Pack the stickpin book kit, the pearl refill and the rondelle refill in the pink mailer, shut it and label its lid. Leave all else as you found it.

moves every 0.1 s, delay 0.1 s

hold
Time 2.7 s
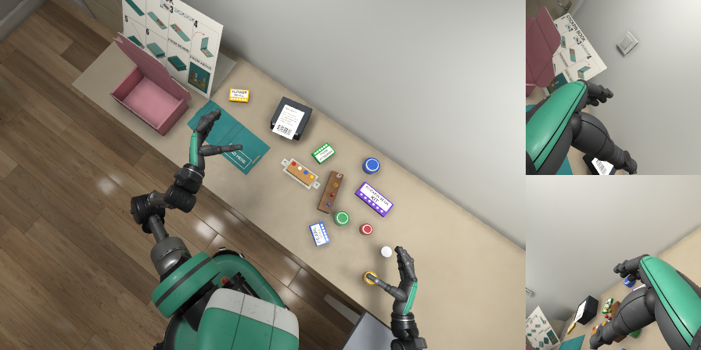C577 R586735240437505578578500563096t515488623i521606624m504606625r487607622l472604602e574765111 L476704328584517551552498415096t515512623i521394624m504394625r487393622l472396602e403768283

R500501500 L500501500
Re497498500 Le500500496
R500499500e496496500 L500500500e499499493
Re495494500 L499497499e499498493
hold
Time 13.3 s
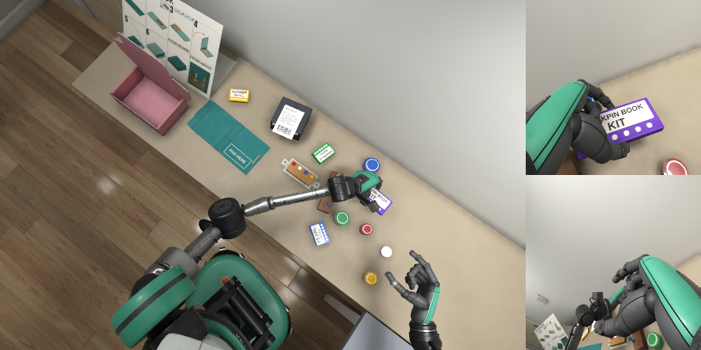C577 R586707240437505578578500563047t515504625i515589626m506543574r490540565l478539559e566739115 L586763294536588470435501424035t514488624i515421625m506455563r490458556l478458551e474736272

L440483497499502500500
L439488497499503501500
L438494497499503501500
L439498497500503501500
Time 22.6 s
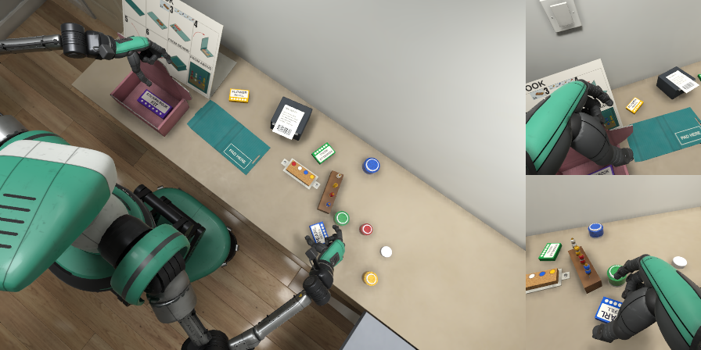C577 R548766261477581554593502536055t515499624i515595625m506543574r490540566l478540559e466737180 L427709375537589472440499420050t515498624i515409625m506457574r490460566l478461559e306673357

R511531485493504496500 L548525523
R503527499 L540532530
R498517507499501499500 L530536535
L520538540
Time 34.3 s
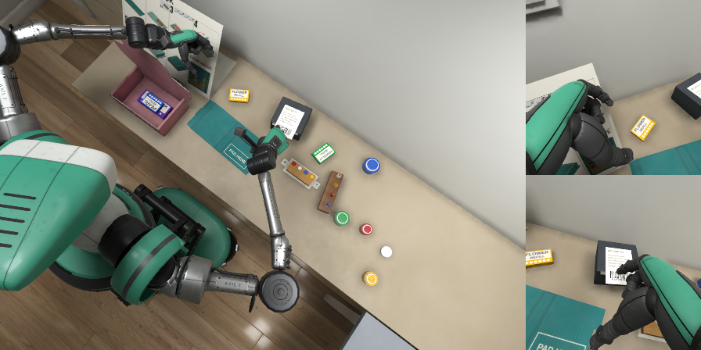C577 R504756339473593525571502570072t515488623i515606623m506544574r490540566l479539559e509708225 L451733397538588472440500420050t515498624i515409625m506457574r490460566l478461559e338669369

R559512494497504497500
R560511494497504496500
R559511494497504496500
R559511494497504497500
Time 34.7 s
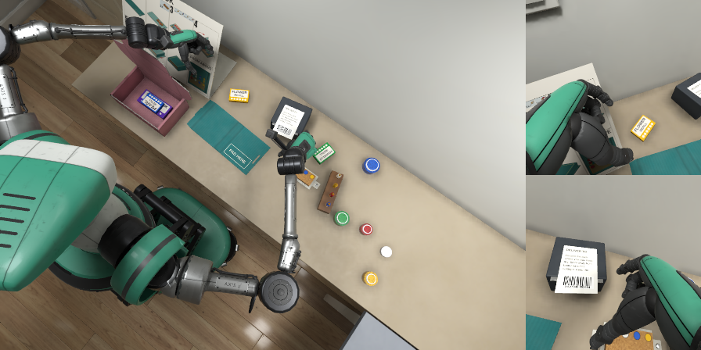C577 R528761337479595523575501566072t515488623i515606623m506544574r490540566l479539559e509708224 L451733397538588472440500420050t515498624i515409625m506457574r490460566l478461559e338669369

R559511494497504497500
R558512494498504497500
R549519496498504497500
R538526499498503497500
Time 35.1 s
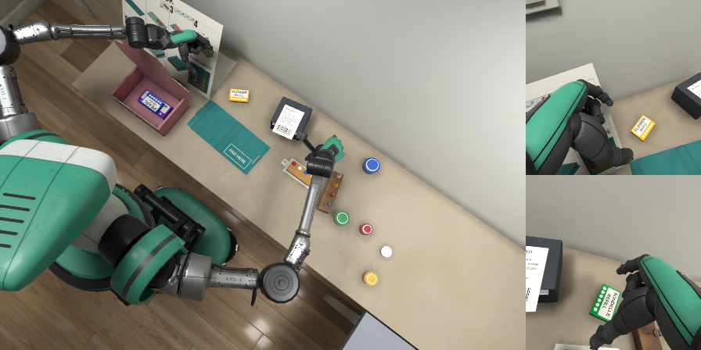C577 R552766334483596520578501562072t515488623i515606623m506544574r490540566l479539559e509710229 L451733397538588472440500420050t515498624i515409625m506457574r490460566l478461559e338668369

R520528503499502498500
R505525504
R498515504
hold
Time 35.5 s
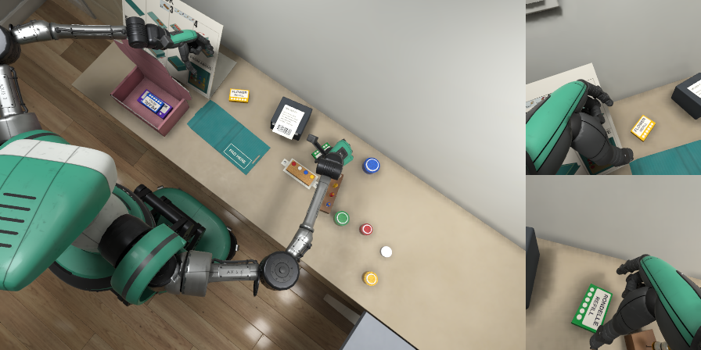C577 R559776335485597519580501560072t515488623i515606623m506544574r490540566l479539559e509713236 L451733397538588472440500420050t515498624i515409625m506457574r490460566l478461559e338669369

hold
hold
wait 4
R495510499t500507502i500488502
R491521499t500513502i500483502
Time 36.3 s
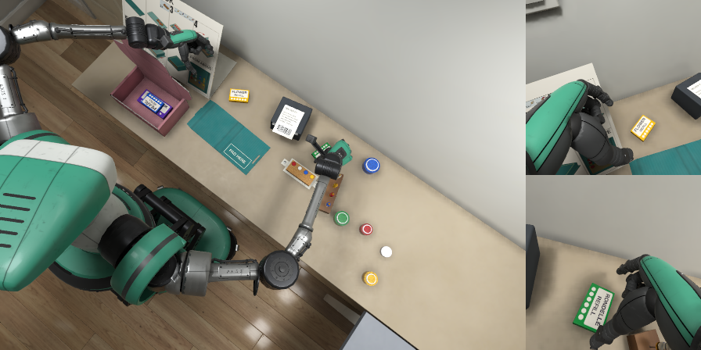C577 R559777335485597519580500560072t515488623i515606623m506544574r490540566l479539559e509714236 L451733397538588472440500420050t515498624i515409625m506457574r490460566l478461559e338669369

R491527500t500514501i500484501e499505502
R495522503t500510500i500489500
R498512503i500499500
Rt500495499i500497500
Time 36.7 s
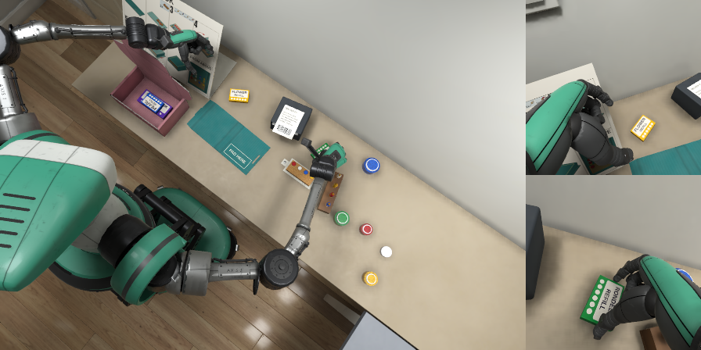C577 R556785336485597520580500560051t515500626i515588625m506544574r490540566l479539559e509716237 L451733397538588472440500420050t515498624i515409625m506457574r490460566l478461559e338669369

R499502500t500499500i501492500m500500499r500500499l500500499
Rt500505502i501487500m500500497r500500497l500500497
Rt500509502i501488500
Rt501512501i501487499m500500497r500500497
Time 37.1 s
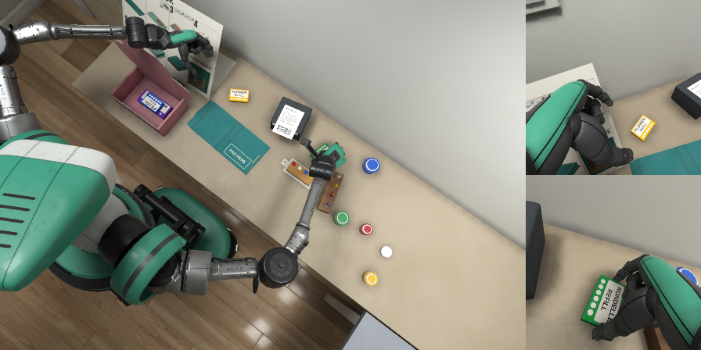C577 R556786336485597520580500560052t515497625i515585625m506544573r490540565l479540558e509716237 L451733397538588472440500420050t515498624i515409625m506457574r490460566l478461559e338669369

Rm500500497r500500497l501501498
Rt500512501m500500497l501501498
Rm500500497r500500497l501501498
R500494500m500500497r500500497l500500498 L496493501
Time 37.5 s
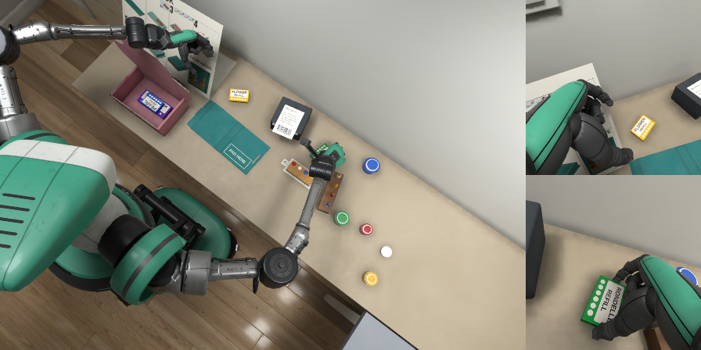C577 R556786336485597519580500560050t515498625i515583625m506544569r490540561l479540555e509716237 L451733397538588472440500420050t515498624i515409625m506457574r490460566l478461559e338669369

R500481500 L490481503
R499464500t501512501m500500497r500501498l500500498 L482467506
R497452499 L475457508
R486451501500499500500 L466456511
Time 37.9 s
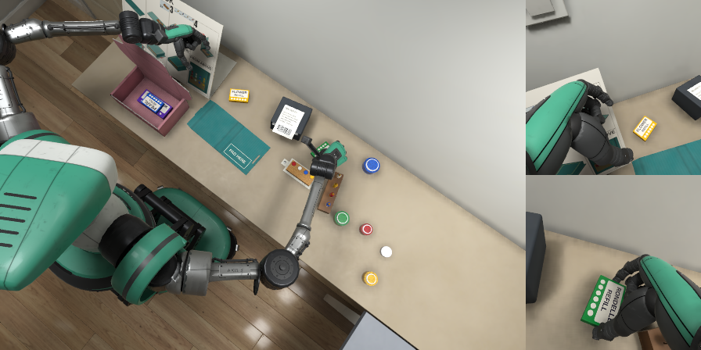C577 R556780336485597519580500560050t515498625i515583625m506544565r490540558l479540553e509714236 L447726399538588472440500420050t515498624i515409625m506457574r490460566l478461559e333668368

R469459503500497500500m500501498r499501499l500501499 L459463514
R454470505500496500500 L452476516
R448476505500495500500 L448487518
R446480506500495500500r500501499 L445495519
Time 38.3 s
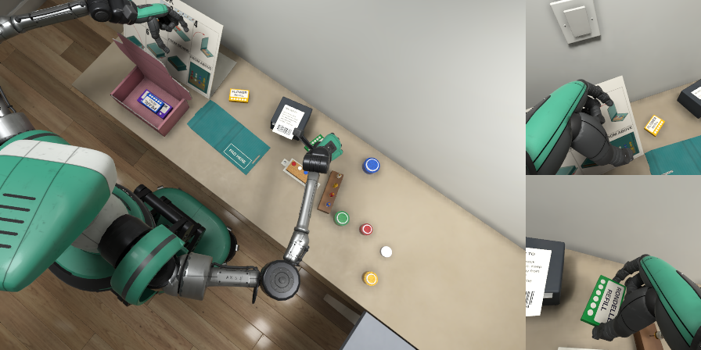C577 R545763337485597519578500562050t515499625i515583625m506545563r490542557l478541551e509709230 L432711404538588472440500420050t515498624i515409625m506457574r490460566l478461559e320671365

R444482506500495500500 L444499520
R443486505499495501500 L444501520
R443489505499495501500e501494502 L444501520
R442493506500495501500 L445503519
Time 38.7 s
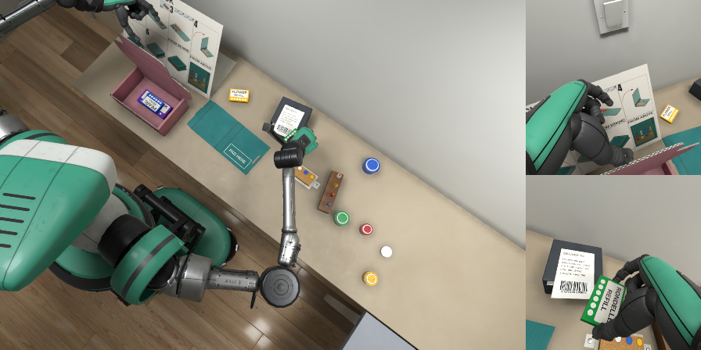C577 R523756339484597518574499567050t515499625i515583625m506545562r490542556l478542551e509707228 L410710412538588472440500420050t515498624i515409625m506457574r490460566l478461559e305682360

R442497506500495500500 L445505519
R442501506500495501500 L448513519
R442504506500495501500 L452525517
R443506506500495501500 L460537515
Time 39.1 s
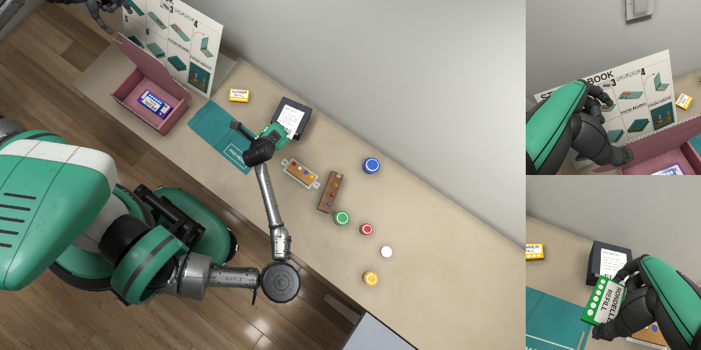C577 R500755341483597517569500572050t515499625i515583625m506545562r490542556l478542551e510707231 L388712420538588472440500420050t515498624i515409625m506457574r490460566l478461559e297694356

R444507506499495500500 L468544512
R453507505500496500500 L476541509
R465505504500497500500 L483532506
R479503502 L491518503
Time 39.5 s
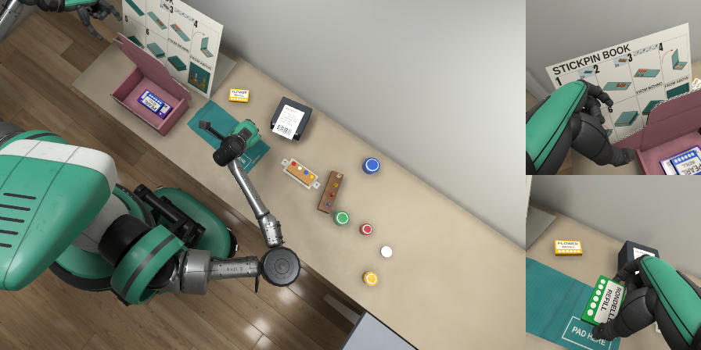C577 R478757343482597516565500576050t515499625i515583625m506545562r490542556l478542551e510709240 L374728425538588472440500420050t515498624i515409625m506457574r490460566l478461559e293704352

L497507501
hold
hold
hold
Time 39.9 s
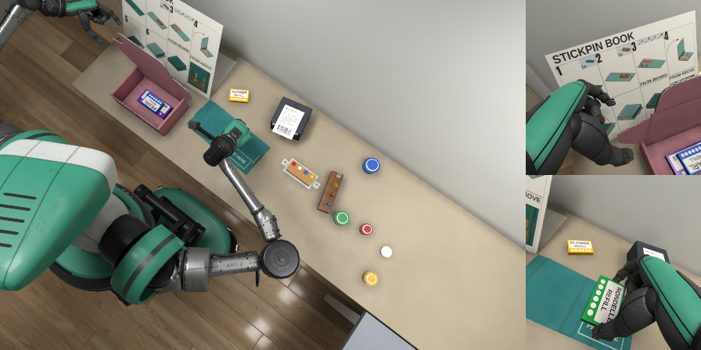C577 R473758344482597515564500577050t515499625i515583625m506545562r490542556l478542551e510710243 L372733426538588472440500420050t515498624i515409625m506457574r490460566l478461559e292707351

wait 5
B499501500
B497505500
L500499499 B494512500
B491519500
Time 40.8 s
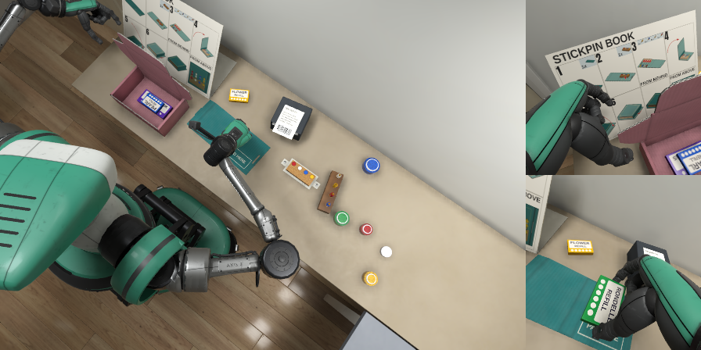C577 R472758344481597515564500577050t515499625i515583625m506545562r490542556l478542551e509710243 L371733426537588472440500420050t515498624i515409625m506457574r490460566l478461559e292707351

B488526500
B485532501
R498499500 B482537501
B480540501
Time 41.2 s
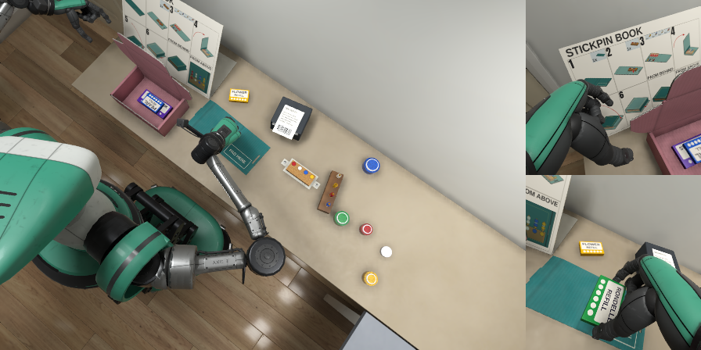C577 R462758346481597515564500577050t515499625i515583625m506545562r490542556l478542551e499710245 L361732428537588472440500420050t515498624i515409625m506457574r490460566l478461559e281707353

B479543500
B477546501
B476549501
B476549501
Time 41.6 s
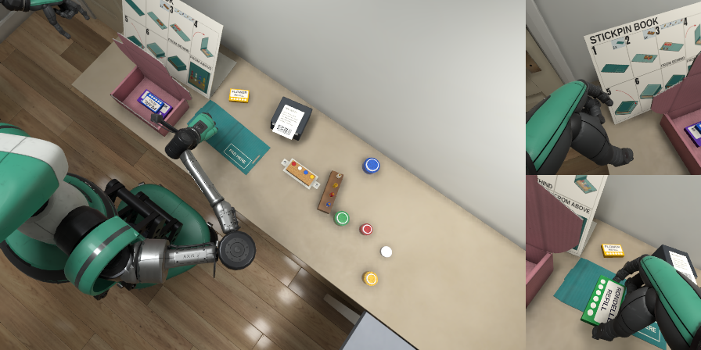C577 R443758350481597515563500577050t515499625i515583625m506545562r490542556l478542551e480710249 L342732431538588472440500420050t515498624i515409625m506457574r490460566l478461559e262707357

B477549500
B477547501
B478545501
B480541501
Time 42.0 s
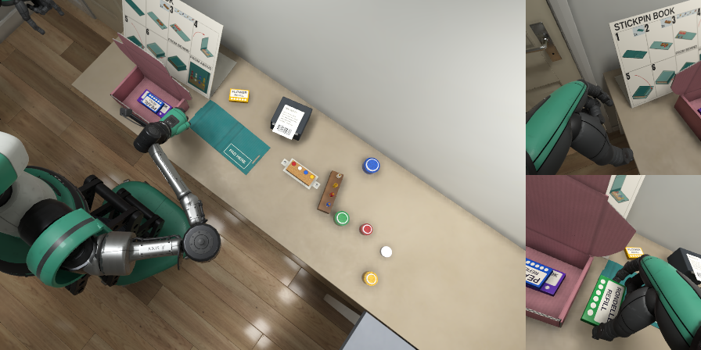C577 R421758354481597515563500577050t515499625i515583625m506545562r490542556l478542551e459710253 L320733435538588472441500420050t515498624i515409625m506457574r490460566l478461559e241707361

B482538500
B484533501
B487527501
B490521501
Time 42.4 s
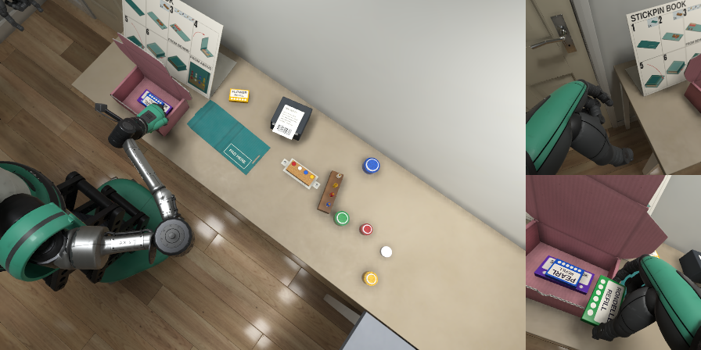C577 R404758357481597515563500578050t515499625i515583625m506545562r490542556l478542551e442710257 L302733438538588472441500419050t515498624i515409625m506457574r490460566l478461559e224707364

B493515500
hold
hold
hold
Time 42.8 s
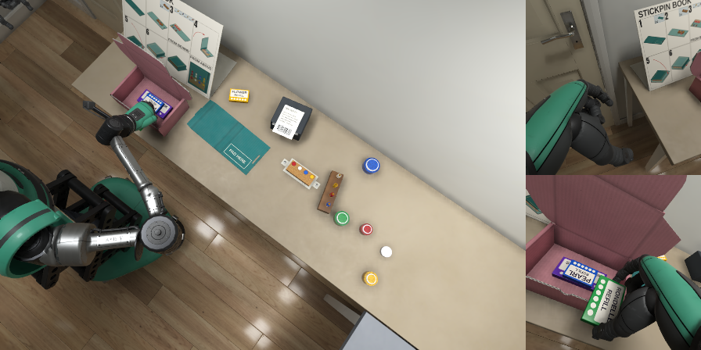C577 R396758359482597515563500578050t515499625i515583625m506545562r490542556l478542551e435710258 L295733440538588472441500419050t515498624i515409625m506457574r490460566l478461559e217707365

hold
hold
hold
R497501513500499500500
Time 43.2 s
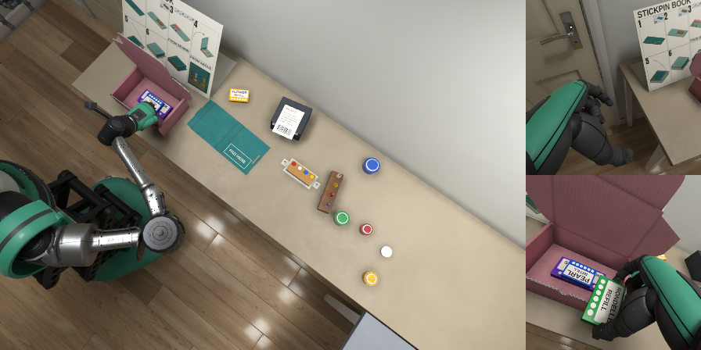C577 R398758359481597515563500578050t515499625i515583625m506545562r490542556l478542551e435710258 L296732440538588472441500419050t515498624i515409625m506457574r490460566l478461559e217707365

R495504528500498500500
R492507544500497500500
R491510550500497500500
R492519545500497500500
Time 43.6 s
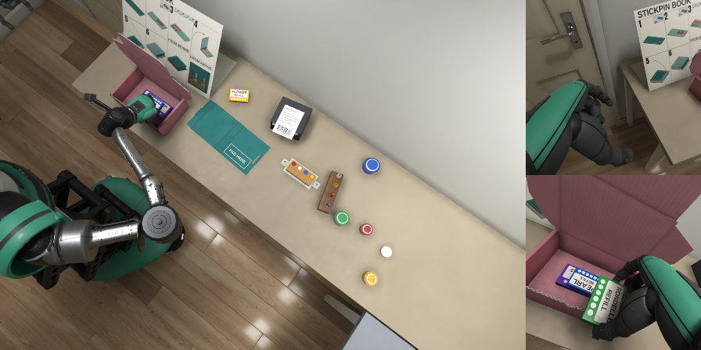C577 R396759368481597515561500579050t515499625i515583625m506545562r490542556l478542551e433712268 L296732439538588472441500419050t515498624i515409625m506457574r490460566l478461559e217707365

R495529533
R499535518501499500500
R501533507
R502527500
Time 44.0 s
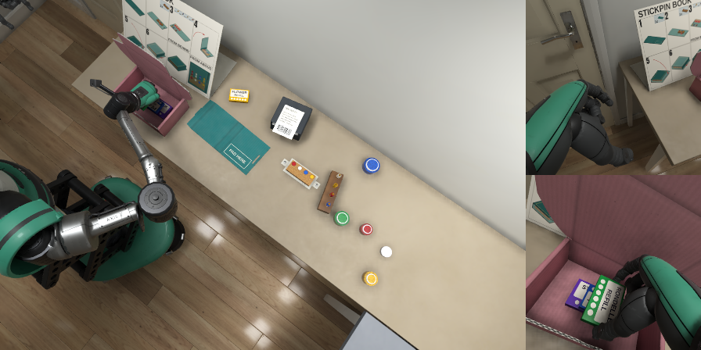C577 R393769383480597513559501581050t515499625i515583625m506545562r490542556l478542551e429716280 L296733440538588472441500419050t515498624i515409625m506457574r490460566l478461559e217707365

R500518499
R500509500
hold
hold
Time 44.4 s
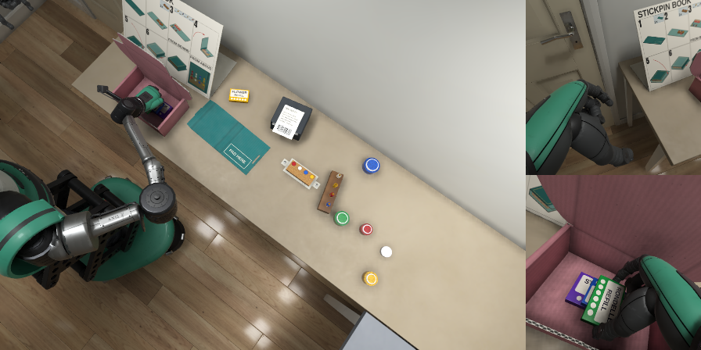C577 R394778383480597514559500581050t515499625i515583625m506545562r490542556l478542551e428720280 L296732440538588472441500419050t515498624i515409625m506457574r490460566l478461559e217707365

R500500499
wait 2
R500499500t501509501i500491500
R500498500t500503500i500497500
R500497500t500499500i500501500
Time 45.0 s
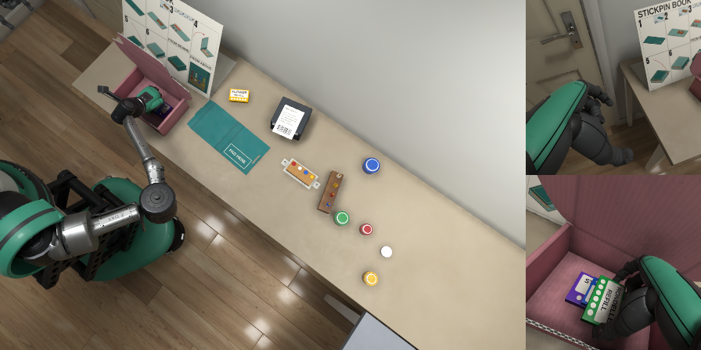C577 R394778383480597514559500581050t516499625i515583625m506545562r490542556l478542551e428720280 L296732440538588472441500419050t515498624i515409625m506457574r490460566l478461559e217707365

R500495500t500499500
R500486499t500498501i500502500
R499474499t500498500i500502500
R497458498t500495499i500507500m500500502r500499501l500499501
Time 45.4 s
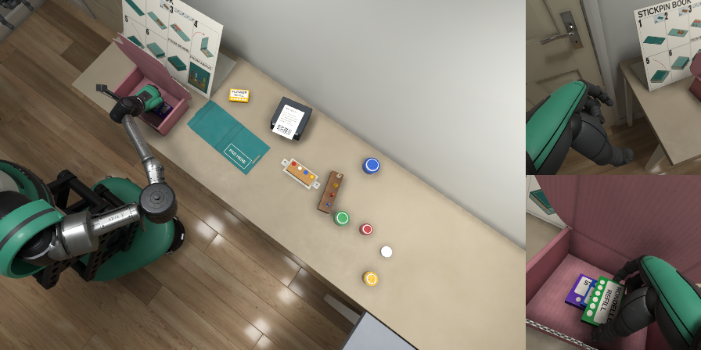C577 R394774383480597514559500581055t515495625i515586625m506545562r490542556l478542551e428719280 L296733440538588472441500419050t515498624i515409625m506457574r490460566l478461559e217707365

R494447495t500494498i500514500m500499506r500497503l500499504
R489442491501499500500t500495499m500498507r500499506l500499503
R484442489501499500500t500498500m500499507r500499505l501499506
R482443491502500500500t500501500m500500506
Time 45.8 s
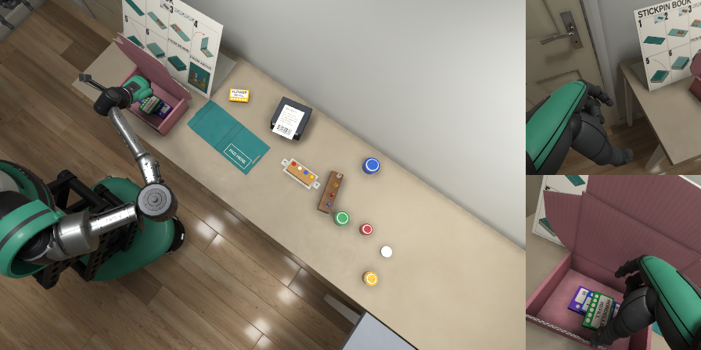C577 R391754380480597515558499581067t515489623i515600625m506543569r490540561l478540555e430712279 L296732440538588472441500419050t515498624i515409625m506457574r490460566l478461559e217707365

R482442497503500500500t500503501r500500502l501499504
R484443507505500500500t500504501r500500502
R487443516505499501500m500500501r500500502
R490445523506499501500t500502500r500500502
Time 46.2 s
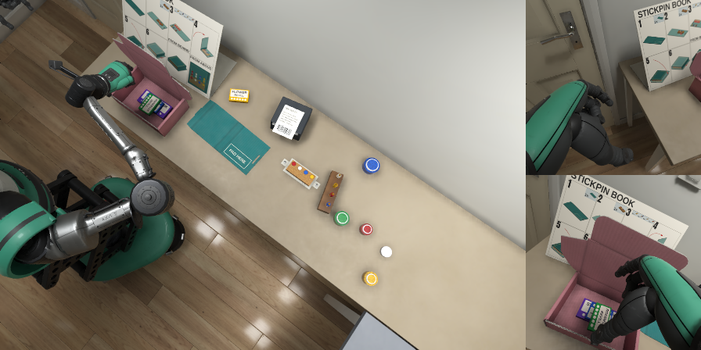C577 R384731381481596521558494581064t515493624i515600625m506543574r490540564l479539559e430703282 L296732440538588472441500419050t515498624i515409625m506457574r490460566l478461559e217707365

R492446528506499501500r500500502
R493449531507500500500
R496454534507500500500
R504475541507500500500
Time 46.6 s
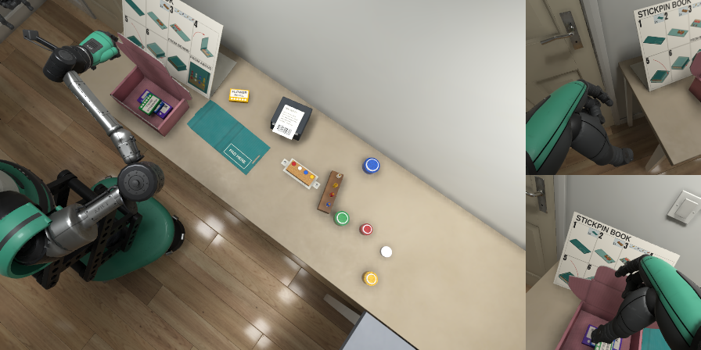C577 R381710393480594528558488581062t515494624i515600625m506543574r490540566l479539559e425694291 L296732440538588472441500419050t515498624i515409625m506457574r490460566l478461559e217707365

R512496545506500501500
R515511539504500500500
R513512527503500500500
R507508513
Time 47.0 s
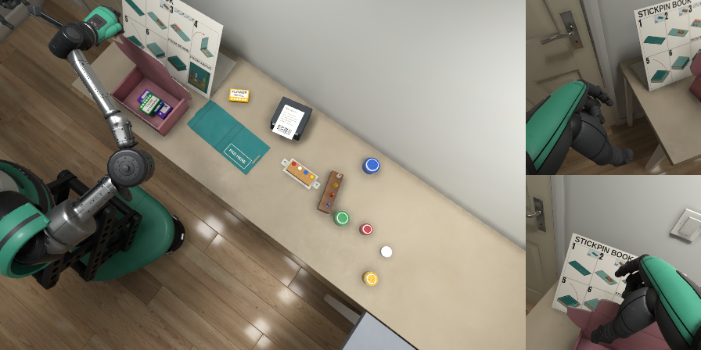C577 R385707409479592534557484580062t515494624i515600625m506543574r490540566l479539559e418693299 L296733440538588472441500419050t515498624i515409625m506457574r490460566l478461559e217707365

hold
hold
hold
hold
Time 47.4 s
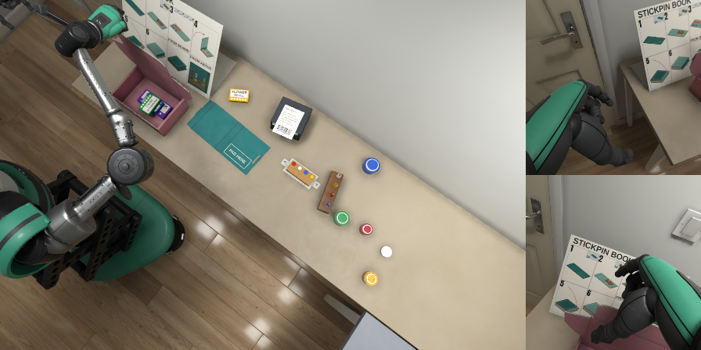C577 R386709411479591535557483580062t515494624i515600625m506543574r490540566l479539559e418694300 L296732439538588472441500419050t515498624i515409625m506457574r490460566l478461559e217707365

Li500499500m500500501
Lt500503501i502495501m500499512r500500503l500501501
R500499500 Lt500508500i504491500m499489532r499498527l501503515
Lt500512499i505489499m498461546r497473551l499491538
Lt500510498i504491498m498441537r497446550l494458547
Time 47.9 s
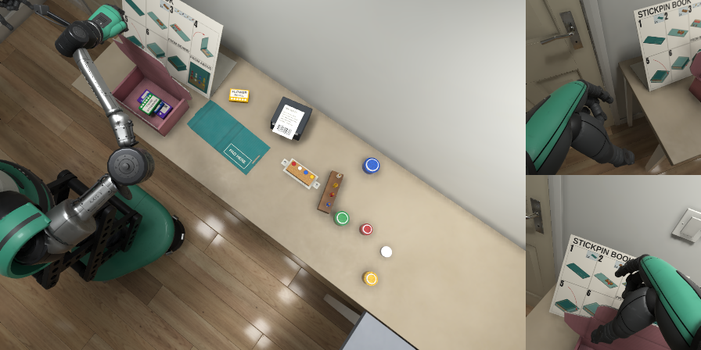C577 R386709411479591535558483580062t515494624i515600625m506543574r490540566l479539559e418694300 L296732440538588472441500419062t515504625i518402626m505452598r490461583l479464568e217707365

Lt500506499m499457519r498437527l492435527
Lm500476502r500465507l495448505
Lt500501500m500489499r501484498
Lr500493498l500491496
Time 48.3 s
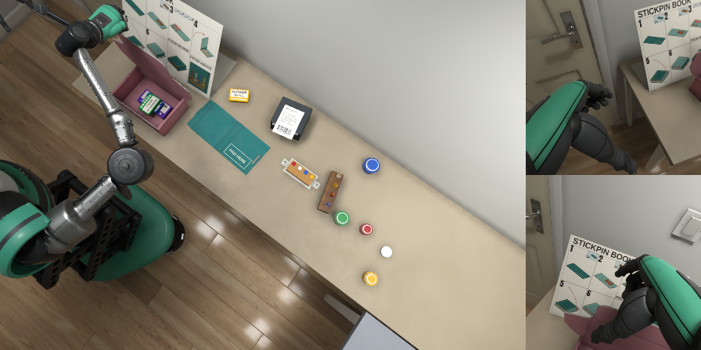C577 R386709411479591535557483580062t515494624i515600625m506543574r490540566l479539559e418694300 L296732440538588472441500419096t515512623i521395624m504400626r487400623l472402605e217707365

hold
Rm500500501
Rt500498500i502502500m500501512r500499505l500500501
Rt500496499i504504499m499511532r499502526l501498514
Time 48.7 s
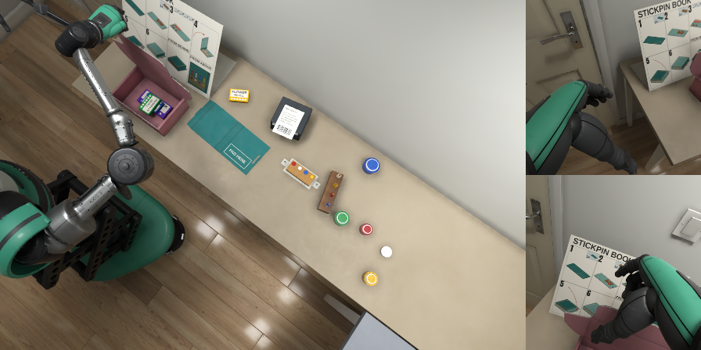C577 R386709411479591535557483580063t515494624i515600625m506543575r490540566l479539559e418694300 L296732440538588472441500419096t515512623i521395624m504394625r487394621l472396603e217707365

Rt500495499i505505499m498540546r496528550l499509538 Ll500499500
Rt500496499i504504499m498559537r497558548l493541547
Rm499551517r499558528l492564527
Rm500524502r501535507l492553505
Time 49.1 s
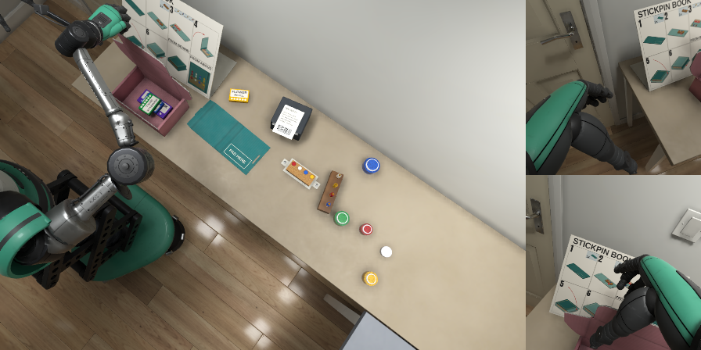C577 R386709411479591535557483580094t515488623i521606624m504590625r487578622l475562607e418694300 L296732440538588472441500419096t515512623i521395624m504394625r487394621l472397603e217707365

Rm500509499r501515498l499526494
Rr500509498l501509496
Rl501504498
L501501499499500498500
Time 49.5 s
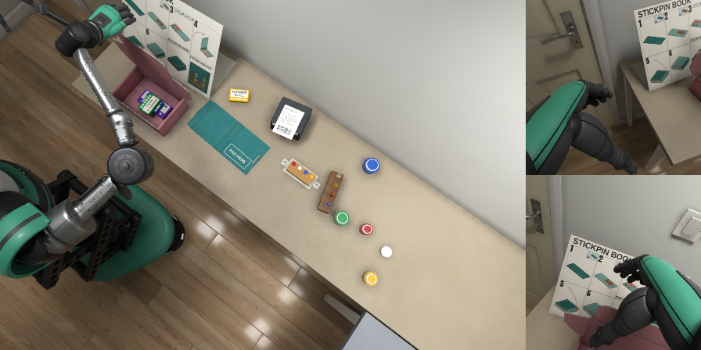C577 R386709411479591535557483580096t515488623i521606624m504606625r488605622l472603603e418694300 L296732440538588472441500419096t515512623i521395624m504394625r487394621l472397603e217707365

L503503498497500495500
L506506497495499492500e500509498
L509508496494499489500e500513498
L514509495492499486500e501517498
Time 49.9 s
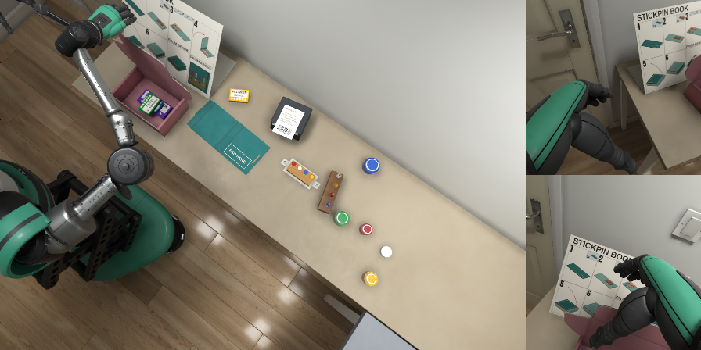C577 R386709411479591535557483580096t515488623i521606624m504606625r488607622l472604602e418694300 L297734439545584468442500419096t515512623i521395624m504394625r487394621l472397603e217708364

L518512494490499484500e502519498
L524510493489499481500e505522500
L529510492488499480500e507523501
L534508491487500479500e510523504
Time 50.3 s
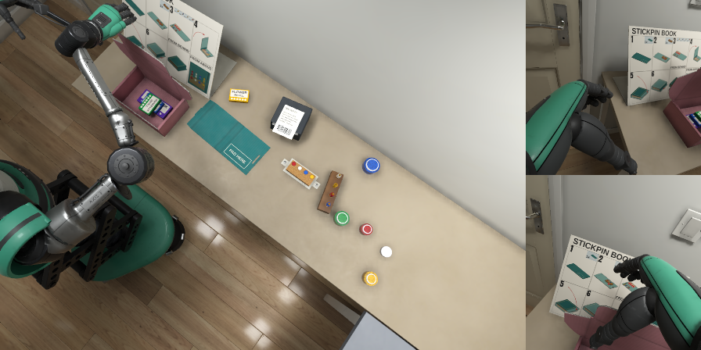C577 R386709411479591535557483580096t515488623i521606624m504606625r488607622l472604602e418694300 L306738436563566459443503418096t515512623i521395624m504394625r487394621l472397603e218715364

L538506492487500479500e513524506
L541504492487500480500e515522507
L542502491487501482500e517520508
L541500490488501484500e518516509
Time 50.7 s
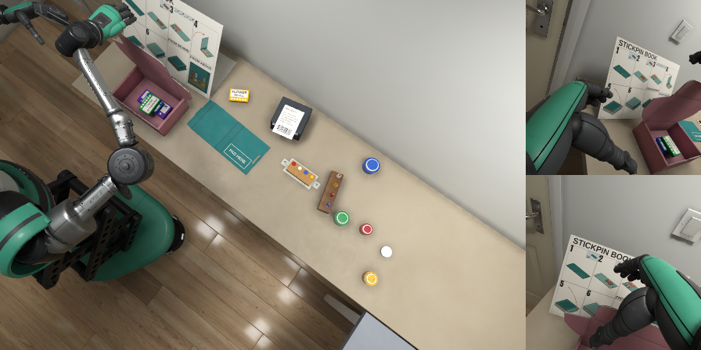C577 R386709411479591535558483580096t515488623i521606624m504606625r488607622l472604602e418694300 L322739432577538449444503417096t515512623i521395624m504394625r487394621l472397603e223724367

L539499490489502487500e518514509
L534498491490502489500e516510509
L528499492492501492500e513507508
L520499494495501495500e509504505
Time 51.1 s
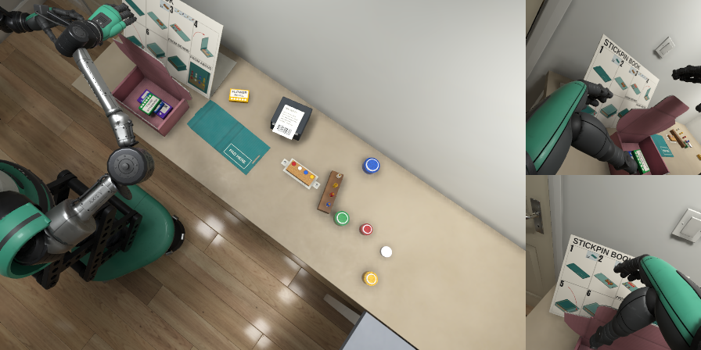C577 R386709411479591535558483580096t515488623i521606624m504606625r488607622l472604602e418694300 L336738428581516443442501419096t515512623i521395624m504394625r487394621l472397603e230730370

L512498496497500497500e506502503
L505498498e502501501
hold
hold
